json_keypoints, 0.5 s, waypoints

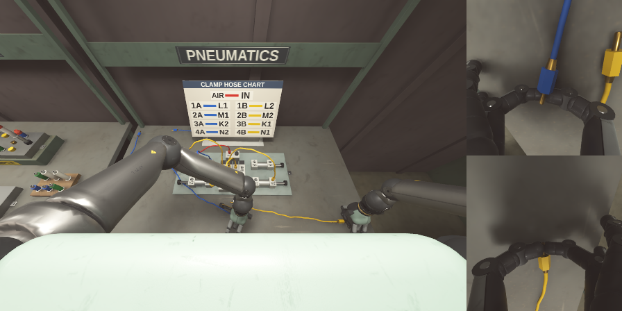R 261 -547 8, -15 -1 -99, -99 -8 15, 0, tips 0 -10 129, 23 78 145, 0 7 130, -23 77 145. L 271 -26 3, -7 5 -100, 91 -39 -9, 0, tips 0 7 126, 23 -84 142, 0 -4 128, -23 -85 141. Base. Head 0 57. Camera 123 -4 818, 54 0 -84, 0 -100 0
{"right": {"points": [278.4, -545.7, 127.1, 270.6, -546.2, 7.0, 250.8, -547.7, 9.9], "thumb": [0.0, -9.6, 128.6], "index": [23.0, 77.7, 145.0], "middle": [0.0, 6.6, 130.3], "ring": [-23.0, 77.2, 145.1]}, "left": {"points": [280.4, -32.4, 122.3, 280.6, -30.3, 1.9, 262.3, -22.4, 3.7], "thumb": [0.0, 7.0, 126.4], "index": [23.0, -83.7, 142.2], "middle": [0.0, -4.0, 128.0], "ring": [-23.0, -85.0, 141.5]}, "base": [0.0, 0.0, 0.000], "head": [0.000, 0.999]}

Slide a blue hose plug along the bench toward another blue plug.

{"right": {"points": [278.6, -545.8, 127.1, 270.7, -546.3, 6.9, 251.0, -547.8, 9.9], "thumb": [0.0, 7.5, 116.4], "middle": [0.0, -21.3, 104.2], "ring": [-23.0, 77.3, 145.0]}, "left": {"points": [281.0, -32.1, 121.3, 291.2, -34.3, 0.1, 254.5, -18.5, 3.4], "thumb": [0.0, 19.8, 129.5], "index": [23.0, -99.9, 131.3], "middle": [0.0, -17.4, 130.0], "ring": [-23.0, -100.8, 130.3]}, "base": [0.1, -0.1, 0.000]}
